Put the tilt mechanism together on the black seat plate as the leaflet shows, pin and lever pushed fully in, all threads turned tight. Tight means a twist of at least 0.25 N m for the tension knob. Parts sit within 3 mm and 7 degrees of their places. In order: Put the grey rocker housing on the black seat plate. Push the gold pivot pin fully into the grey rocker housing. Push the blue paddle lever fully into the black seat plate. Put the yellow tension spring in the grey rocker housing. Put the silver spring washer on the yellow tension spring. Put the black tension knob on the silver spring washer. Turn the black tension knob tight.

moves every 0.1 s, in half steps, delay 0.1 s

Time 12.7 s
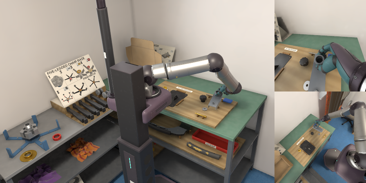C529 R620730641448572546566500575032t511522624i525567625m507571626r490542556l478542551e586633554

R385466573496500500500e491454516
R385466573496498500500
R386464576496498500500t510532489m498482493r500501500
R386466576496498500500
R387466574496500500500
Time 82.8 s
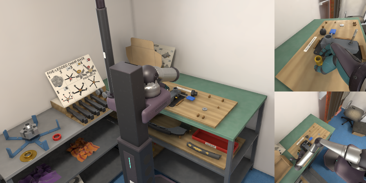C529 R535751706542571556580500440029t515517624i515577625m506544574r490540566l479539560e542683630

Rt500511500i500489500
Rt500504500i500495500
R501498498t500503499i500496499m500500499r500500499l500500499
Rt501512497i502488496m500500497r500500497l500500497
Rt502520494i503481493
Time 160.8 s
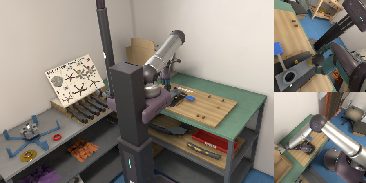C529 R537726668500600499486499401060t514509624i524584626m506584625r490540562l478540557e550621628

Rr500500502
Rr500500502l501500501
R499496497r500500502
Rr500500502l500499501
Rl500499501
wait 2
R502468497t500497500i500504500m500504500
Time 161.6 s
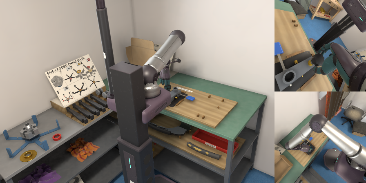C529 R537726668500600499486499401059t515510624i524584626m506584625r490540566l479539560e550621628

R501438494
R495408481
R488402464
R484410452
R485426450
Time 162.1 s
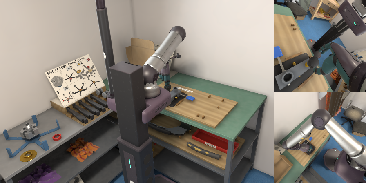C529 R536714666500600500486500401066t515507624i524587626m506588625r490540566l479539560e551612623

R488454464
R493476480
hold
hold
hold
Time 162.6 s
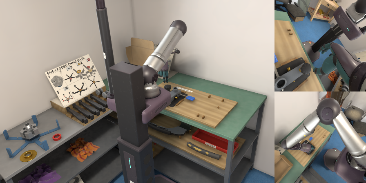C529 R534705660500600500486499401066t515507624i524588626m506588625r490540566l479539560e551604617

hold
hold
hold
hold
hold
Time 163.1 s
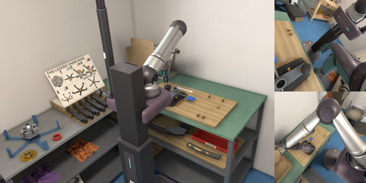C529 R534704660500600499486499401066t515507624i524588626m506588625r490540566l479539560e551604617

hold
hold
hold
hold
hold
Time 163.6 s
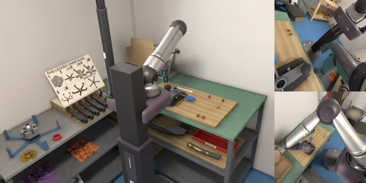C529 R534704660500600499486499401066t515507624i524588626m506588625r490540566l479539560e551604617

done
